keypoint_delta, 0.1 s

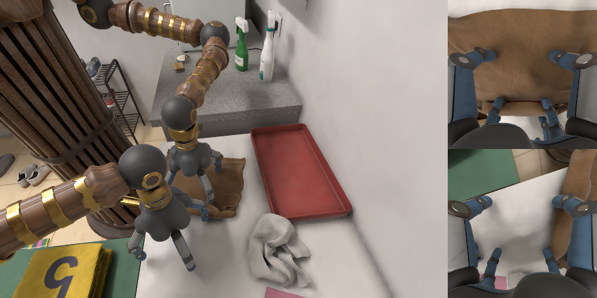R -163 566 209, -2 100 -6, 83 5 56, 164, tips 0 -92 179, 92 -1 179, -1 91 179, -92 0 179. L -121 578 391, 0 100 0, 82 0 57, 148, tips 0 84 179, 84 0 179, 1 -84 179, -84 1 179. Base. Camera 1419, -4 74 68, 100 5 0

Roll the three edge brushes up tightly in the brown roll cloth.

R501497505496497495504501500i501502500m500502499r500500500 L500501499503499503496499498t500500500i500500500m499499500r499499499 B500500500
